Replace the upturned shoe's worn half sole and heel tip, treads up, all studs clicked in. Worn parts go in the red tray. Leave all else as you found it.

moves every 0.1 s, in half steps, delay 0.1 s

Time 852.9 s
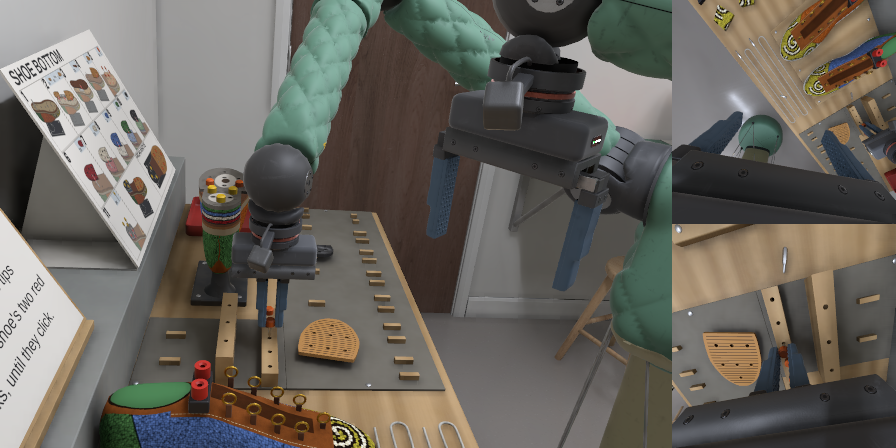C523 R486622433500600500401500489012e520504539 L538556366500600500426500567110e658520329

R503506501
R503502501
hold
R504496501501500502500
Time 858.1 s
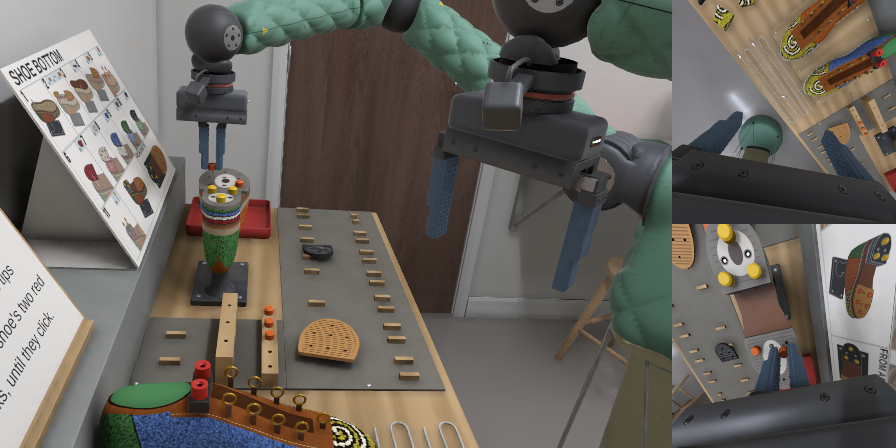C523 R455584494500600500401500489012e537515591 L538556366500600500426500567110e658521328

R593496444e502474480
R595506435e497472471
R594516425
R588522420
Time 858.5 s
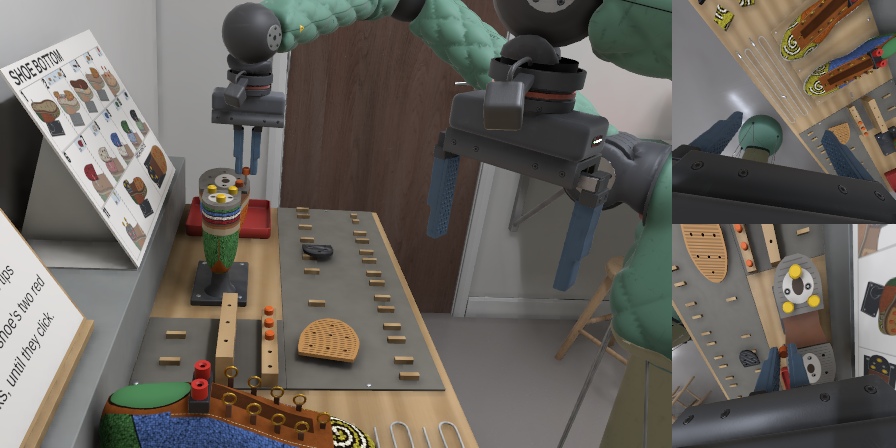C523 R474585481499600500401499489012e539509588 L538556366500600500426500567110e658521329

R578528415
R566532410
R556538403
R546542398
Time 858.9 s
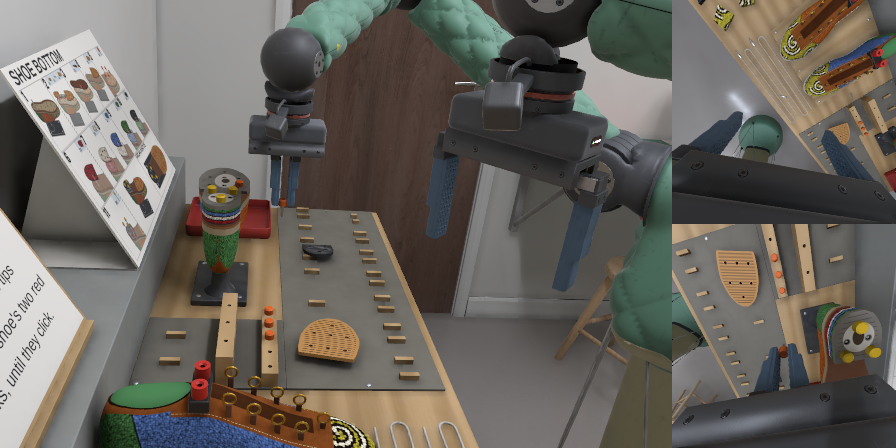C523 R488591463500600501401500489012e535502574 L538556366500600500426500567110e658521329

R530546396
R515552395
R498556398
R485558404
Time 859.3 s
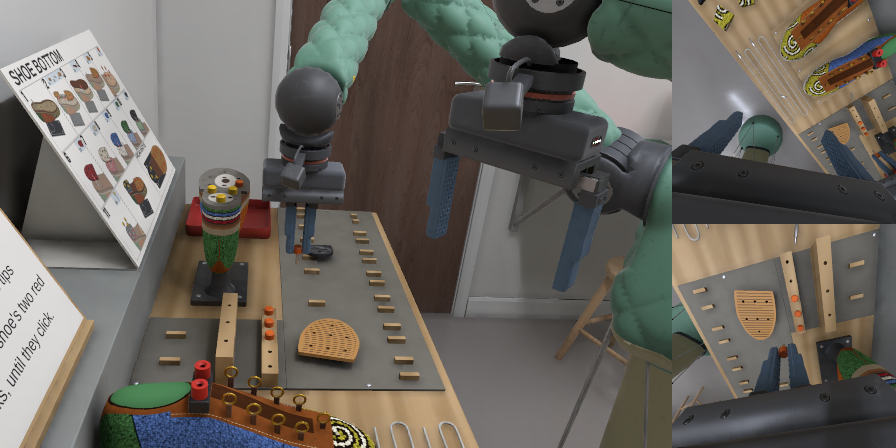C523 R493602442500600501401500489012e528498551 L538556366500600500426500568110e658521329

R473562414
R470564430e451542404
R478556457e451558444
R489542485e463550474
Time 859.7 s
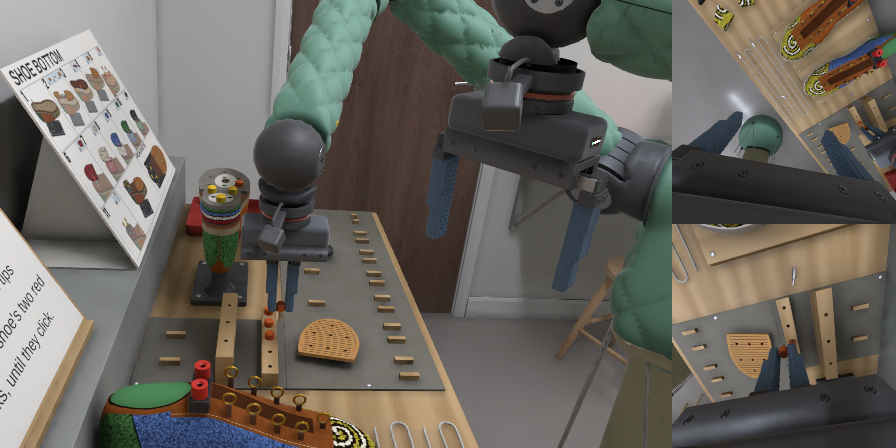C523 R488615425500600501401501489012e520504534 L538557366500600500426500568110e658520329

R496520499
hold
R504496499
hold
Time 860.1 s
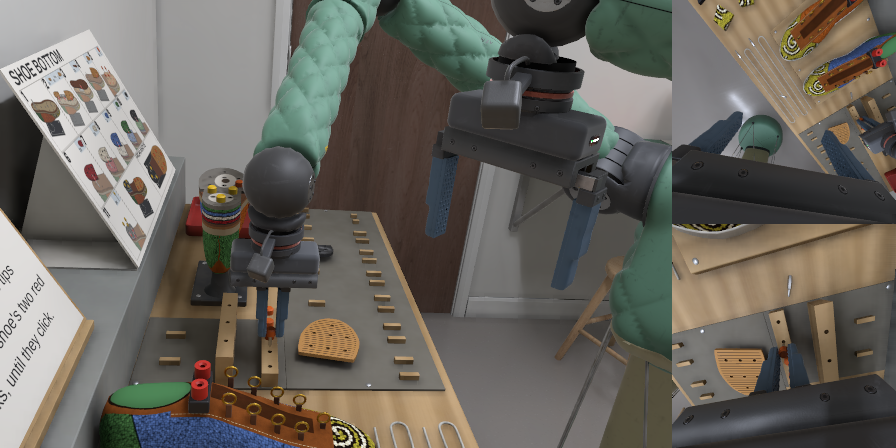C523 R487620425500600500401500489012e518506534 L538556366500600500426500567110e658520329

hold
hold
hold
R501496502
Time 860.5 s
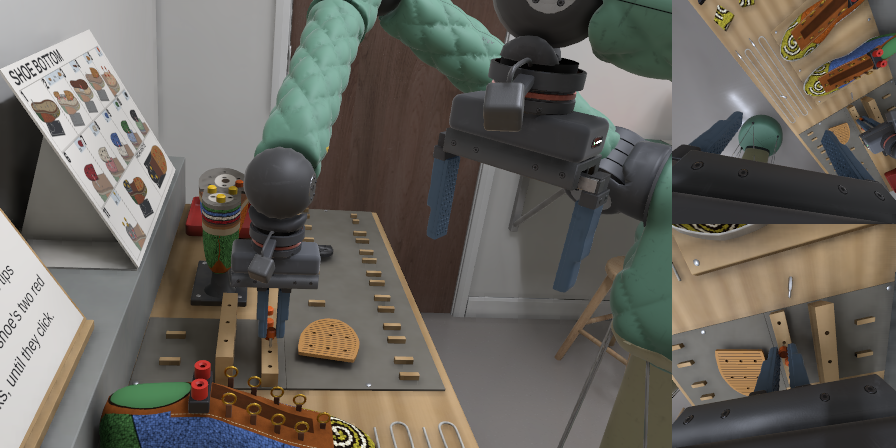C523 R487620424500600500401500489012e518506534 L538557366500600500426500567110e658520329

hold
hold
hold
R504500501
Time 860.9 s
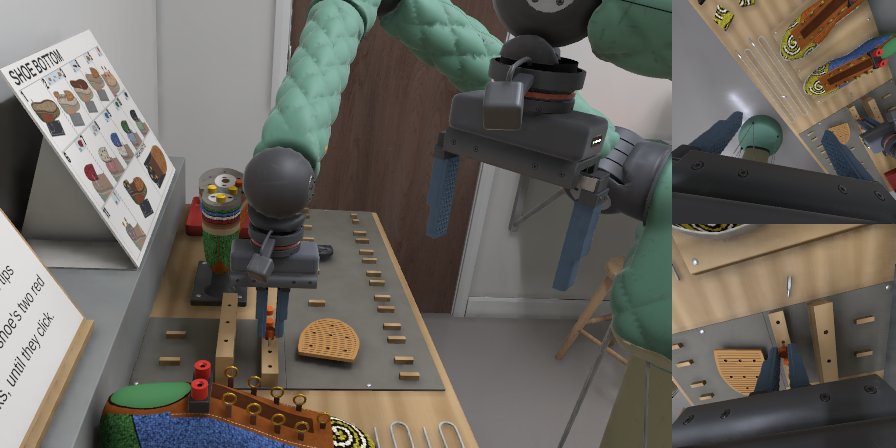C523 R487620425500600500401500489012e518506534 L538556366500600500426500567110e658520329

R504504501
R504506501
R503508501
R503508501
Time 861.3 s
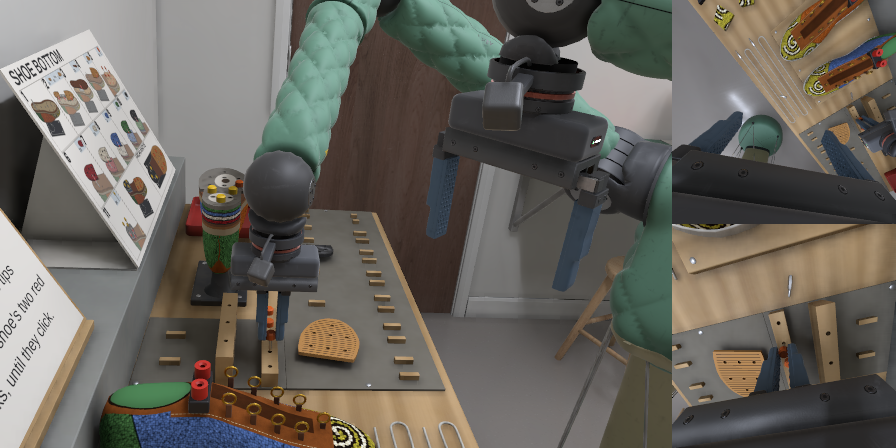C523 R487622425500600500401500489012e517507534 L538556366500600500426500567110e658520329

R503508501
R502506499
R504502499
hold
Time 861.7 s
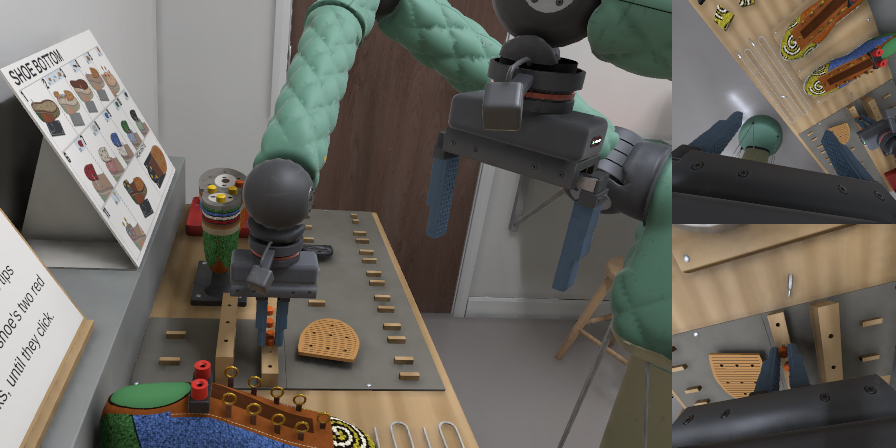C523 R487624424500600500401500489012e517507533 L538556366500600500426500567110e658520329

R503496501
hold
R503500501
R503510501
R503516501500500500512
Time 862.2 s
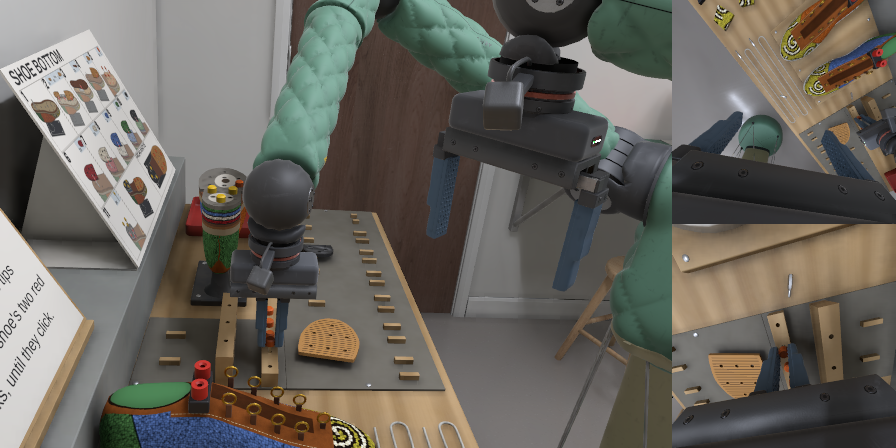C523 R487624425500600500401500489012e517508533 L538556366500600500426500567110e658520329

R503512501
hold
hold
hold
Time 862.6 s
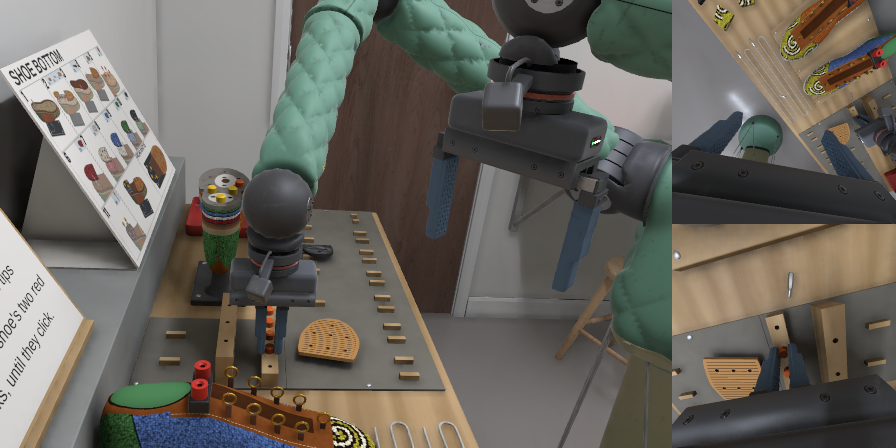C523 R487627425500600500401500489022e516508532 L538557366500600500426500567110e658520329

hold
R503490501
R503470501
R505448511
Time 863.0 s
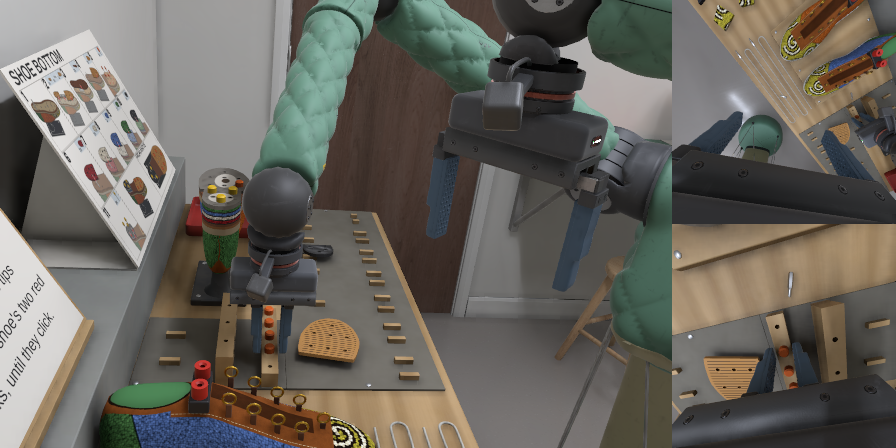C523 R487625425500600500401500489024e517508533 L538557366500600500426500567110e658520329

R511426534
R515416560
R512418580
R508426592
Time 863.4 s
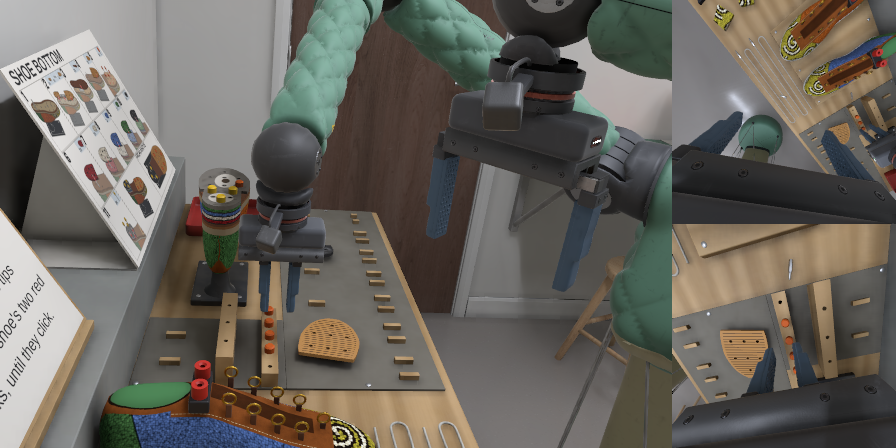C523 R489610435500600499401500489024e522504549 L538556366500600500426500568110e658520329

R499436599e522522598
R492440601e522530596
R485446601e522534592
R477448601e522538585
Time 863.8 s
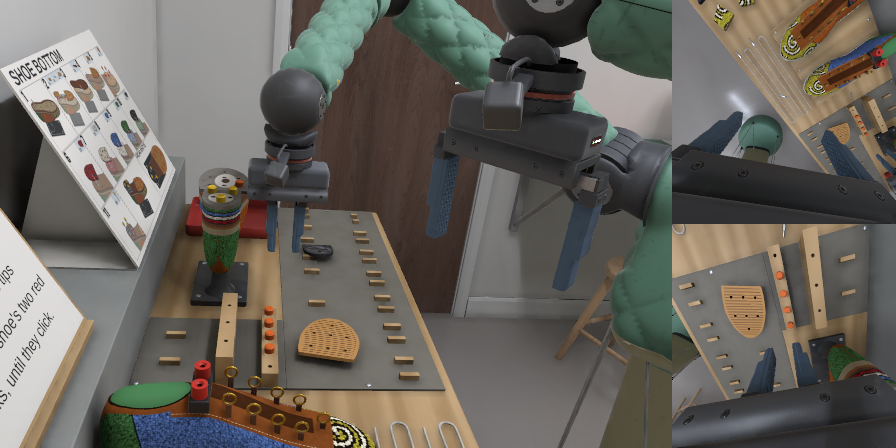C523 R487598456500600499401500489024e529510572 L538556366500600500426500567110e658521329

R470452604
R463456602
R456462602
R447468600
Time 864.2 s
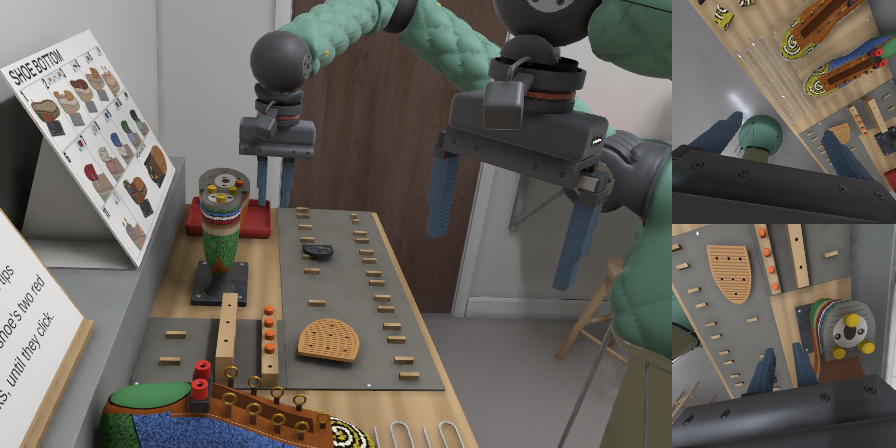C523 R479589477500600499401500489024e535520591 L538556366500600500426500567110e658521329

R440478596
R439488588
R448506569
R464522547
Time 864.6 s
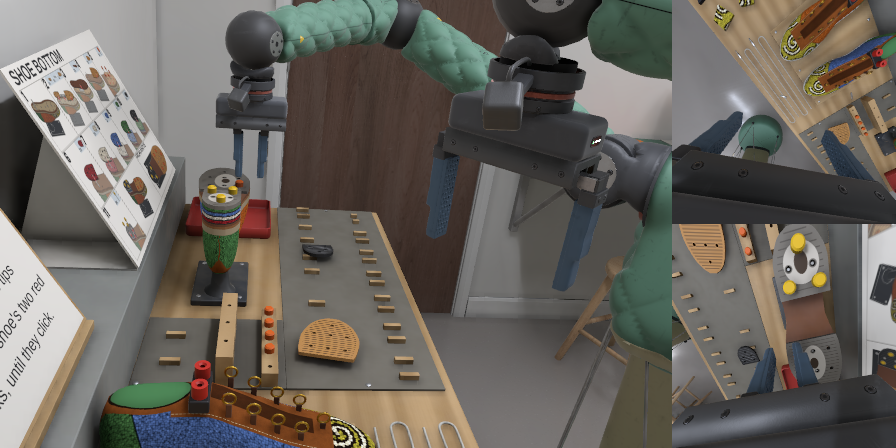C523 R467588494500600499401500489024e538528600 L538556366500600500426500567110e658521329

R482532522
R496530508
R503516503
hold
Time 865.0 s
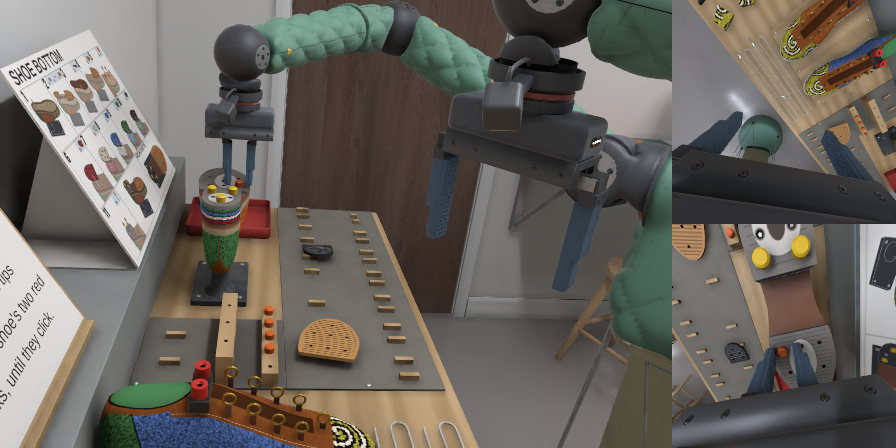C523 R464594497500600500401500489024e537531601 L538557366500600500426500567110e658521329

hold
hold
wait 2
R504496499
R506496500
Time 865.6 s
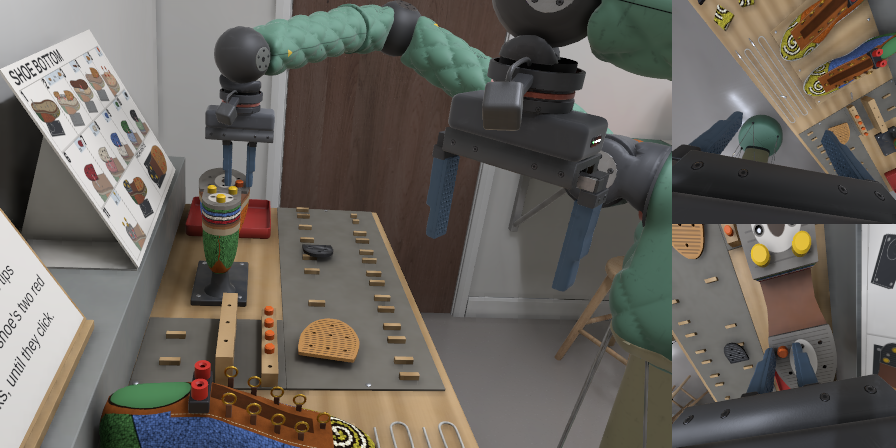C523 R464594497500600500401500489024e537531601 L538556366500600500426500567110e658521329

R506496500
hold
hold
R503496501500500500475
hold
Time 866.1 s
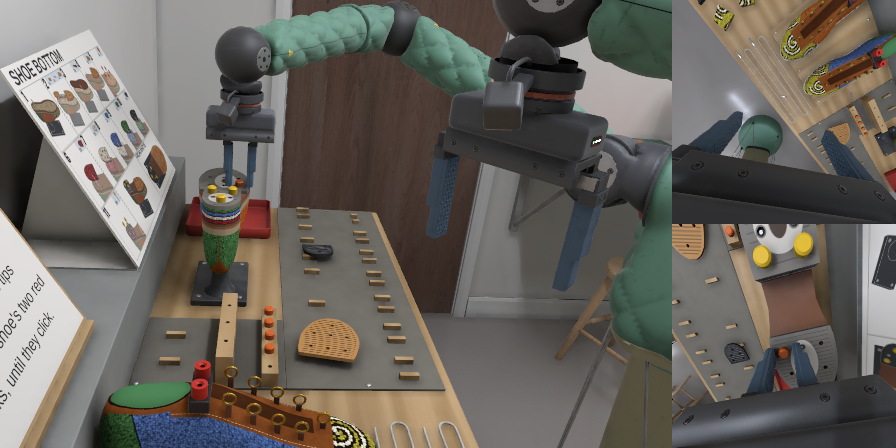C523 R464594496500600500401500489024e537531601 L538556366500600500426500567110e658521329

hold
hold
hold
R504482501
R504464501
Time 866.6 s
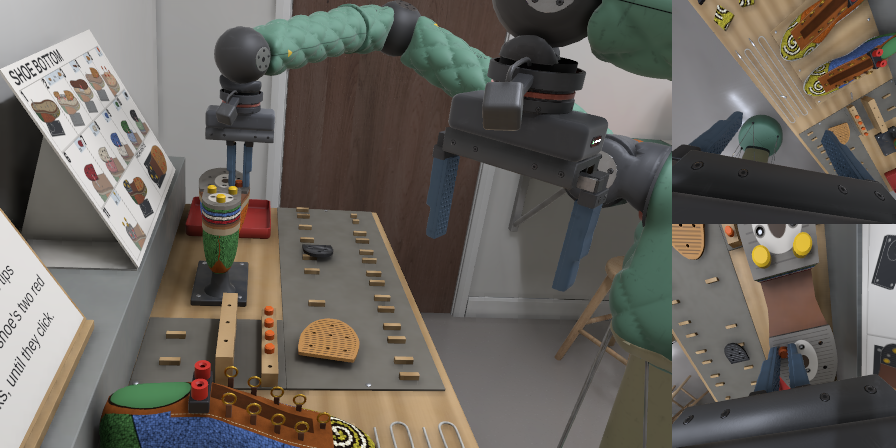C523 R464594496500600500401500489012e537530601 L538556366500600500426500567110e658521329

R510450497
R515448489
R532460467
R550476440
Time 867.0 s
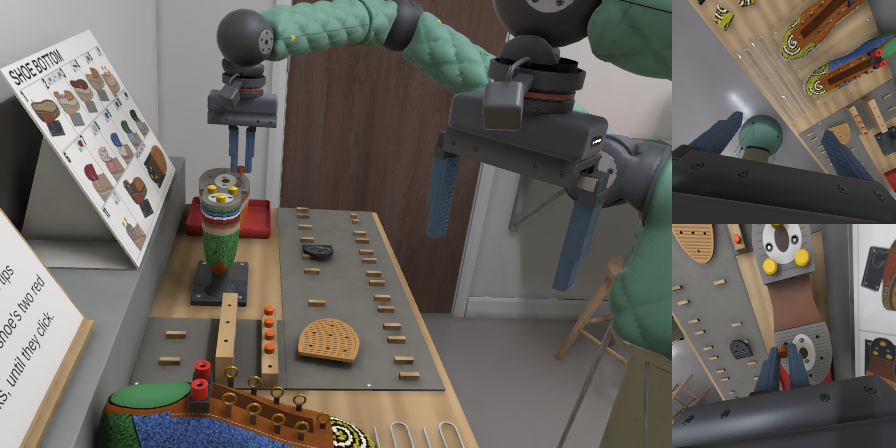C523 R466584495500600500401500489012e538526599 L538556366500600500426500567110e658521329

R560496418
R562506409
R560518404
R553522402
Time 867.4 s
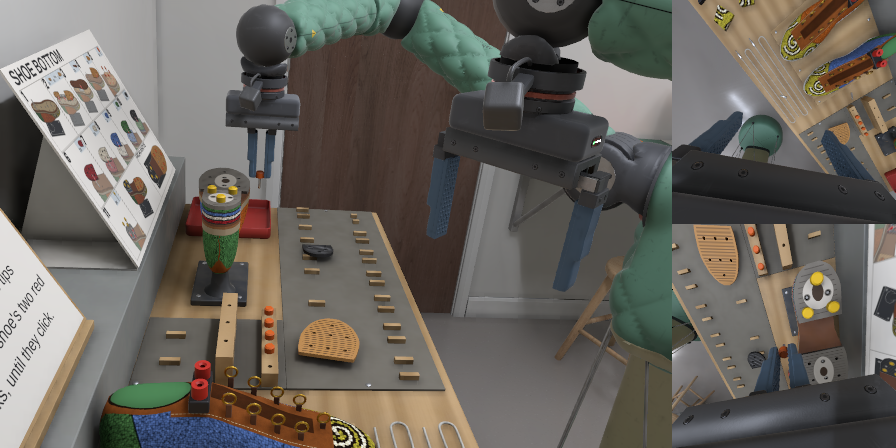C523 R478585478500600501401500489012e535517589 L538557366500600500426500567110e658521329

R546530400
R541532397
R533536398
R528538395
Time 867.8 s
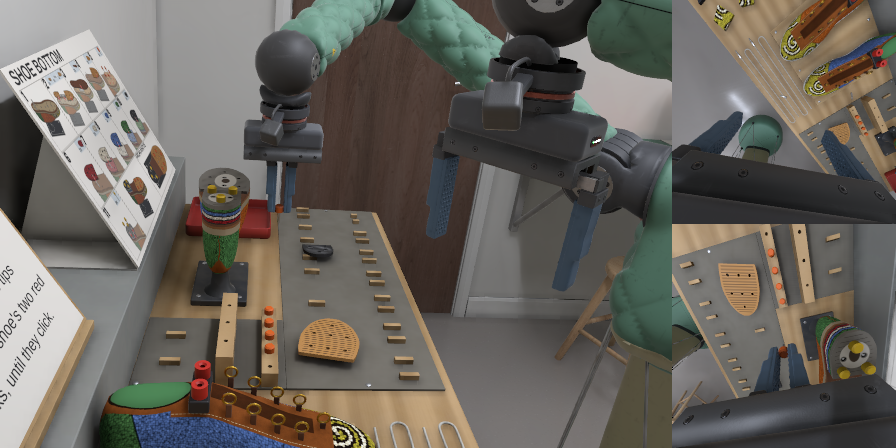C523 R486592457500600501401500489012e529507570 L538556366500600500426500568110e658521329

R520542397
R516546397
R508550399
R501554401
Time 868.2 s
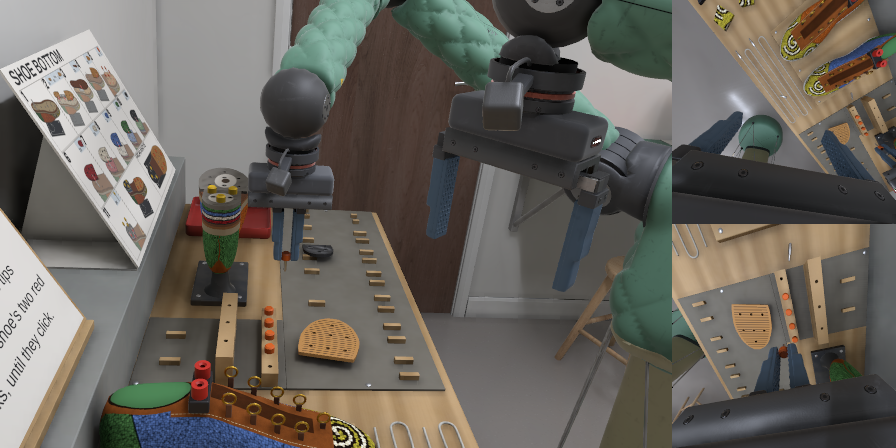C523 R490601435501600501401501489012e523502547 L538556366500600500426500567110e658521329

R495560411
R491566423e461530395
R493558450e457552436
R497546476e463554468
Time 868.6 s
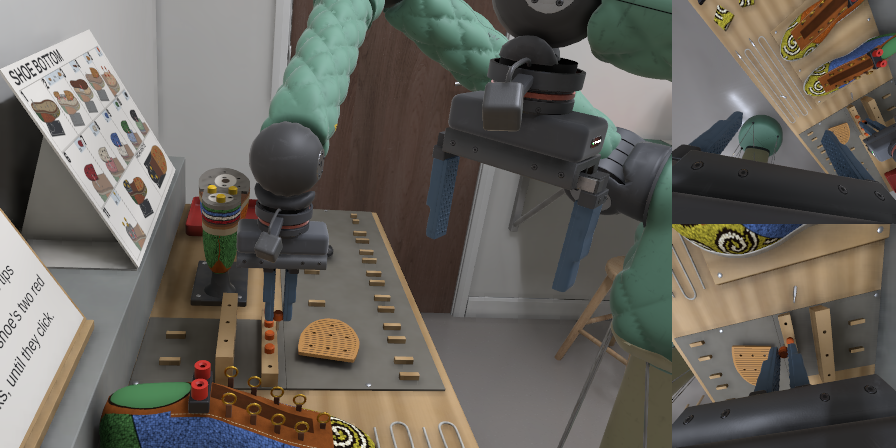C523 R489615418501600501401501489012e517506529 L538556366500600500426500568110e658520329

R497526497
hold
hold
hold
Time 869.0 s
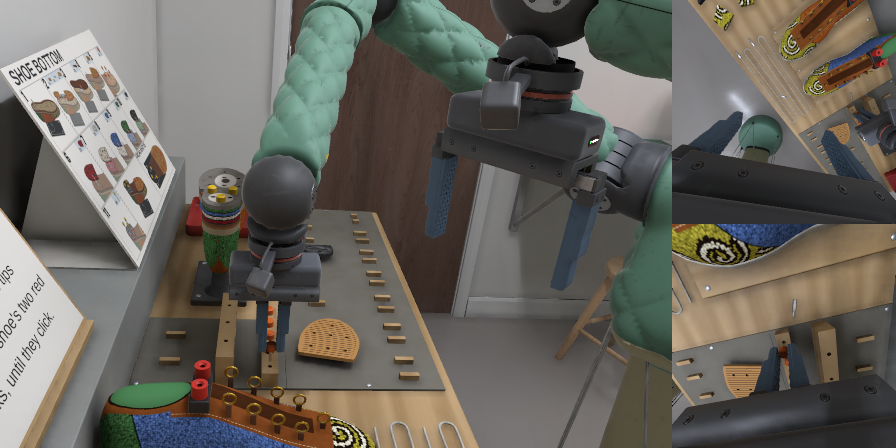C523 R488620416500600500401500489012e515509528 L538556366500600500426500567110e658520329

hold
R503502501
R503506501
R503508501
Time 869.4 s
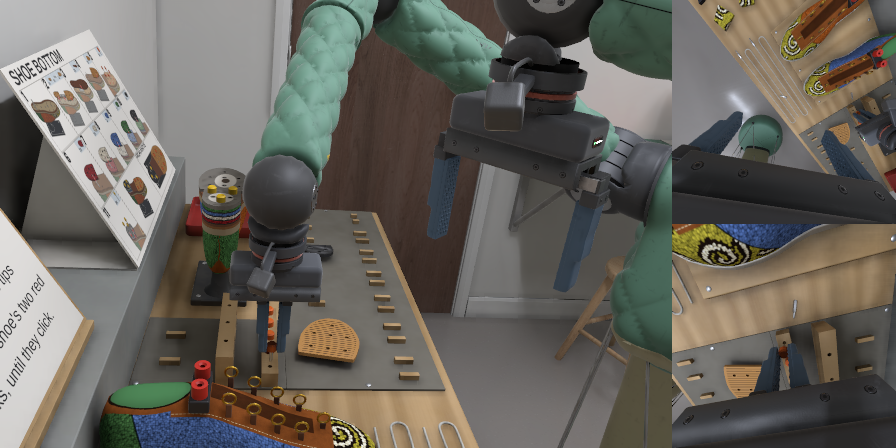C523 R488620416500600500401500489012e515510528 L538557366500600500426500567110e658520329

R502506499
R502506499
R502508499
R503506501
